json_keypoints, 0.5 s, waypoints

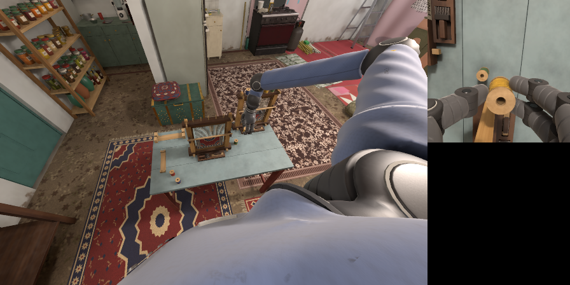R 656 -512 231, 2 -1 -100, -98 21 -2, 23, tips 0 -24 176, 15 22 178, -15 21 178. Base. Head -23 53. Camera 124 -39 995, 54 -23 -81, -40 -92 0
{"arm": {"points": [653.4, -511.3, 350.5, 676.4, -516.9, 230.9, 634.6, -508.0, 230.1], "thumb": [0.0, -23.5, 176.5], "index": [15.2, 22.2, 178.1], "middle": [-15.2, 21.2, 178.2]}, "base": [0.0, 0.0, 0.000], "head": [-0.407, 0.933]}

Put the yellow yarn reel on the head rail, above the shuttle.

{"arm": {"points": [649.7, -432.6, 517.7, 663.9, -436.4, 397.8, 636.7, -430.6, 397.6], "thumb": [0.0, -15.6, 173.9], "index": [15.2, 15.4, 176.1], "middle": [-15.2, 14.6, 176.2]}, "base": [0.0, -0.1, 0.000], "head": [-0.405, 0.933]}
